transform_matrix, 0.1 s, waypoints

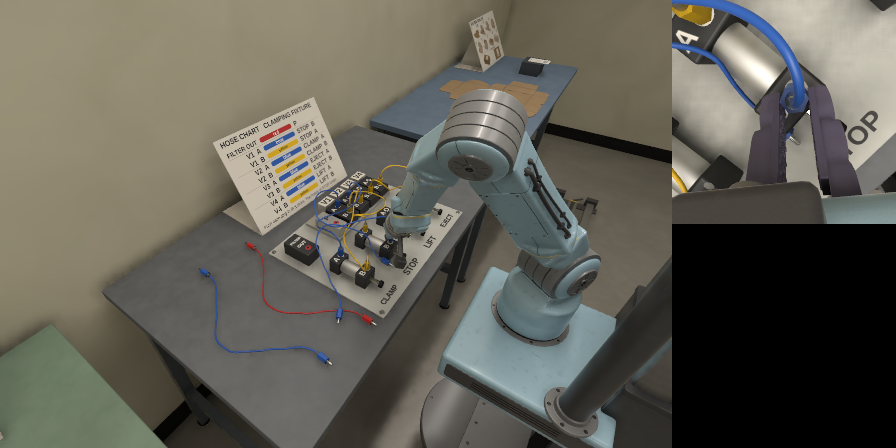R 432 6 84, 39 -35 -85, -65 -76 2, 14. Base. Camera 111 682 747, 46 -61 -64, -81 -59 -1
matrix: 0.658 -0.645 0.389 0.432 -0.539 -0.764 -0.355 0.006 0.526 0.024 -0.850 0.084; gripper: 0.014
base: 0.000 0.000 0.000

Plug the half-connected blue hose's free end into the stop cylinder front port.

matrix: 0.664 -0.639 0.388 0.432 -0.534 -0.769 -0.351 0.006 0.523 0.026 -0.852 0.081; gripper: 0.000
